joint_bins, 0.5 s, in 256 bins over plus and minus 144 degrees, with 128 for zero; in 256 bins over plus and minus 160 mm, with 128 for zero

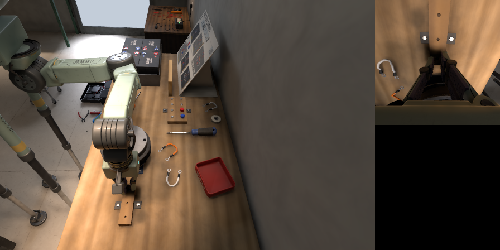R joints 10 99 82 85 81 98 -1, 563 -452 38, 0 0 -100, -99 10 0, 15. Torso joints 594. Camera 649 -766 636, 18 66 -73, 98 -19 7

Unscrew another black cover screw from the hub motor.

128 130 126 126 126 130 147 32 128
